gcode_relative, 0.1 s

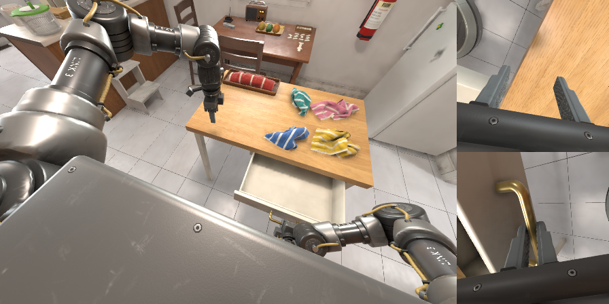R 290 -166 748, 59 -1 -81, -81 0 -59, 12. L 570 275 999, 7 2 -100, 97 24 7, 60. Base. Camera 117 26 1490, 50 20 -84, 37 -93 0

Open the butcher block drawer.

T1 G91 G1 X-4.8 Y-0.4 Z0.0 A0.0 B0.0 C0.0 S0.3
